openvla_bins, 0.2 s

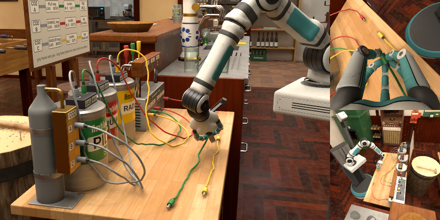R 168 89 1462, 28 48 83, -27 87 -41, 22, tips 0 -24 147, 14 -4 143, 9 13 144, -9 13 144, -13 -3 143. Base. Camera 547, 0 -96 -27

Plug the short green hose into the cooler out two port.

128 146 133 128 128 128 10 128 128 128 128 128 128 128 128 128 128 128 128 128 128 128 128 128 128
